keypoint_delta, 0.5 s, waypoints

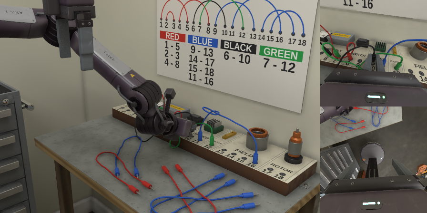R -156 133 633, 0 100 0, 52 0 -85, 110. L 97 433 1012, 57 37 73, 79 1 -62, 11. Base. Camera 512, 0 34 94, 100 0 0

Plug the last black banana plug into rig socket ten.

R500500500499501499499500500 L500511501491501506508501493
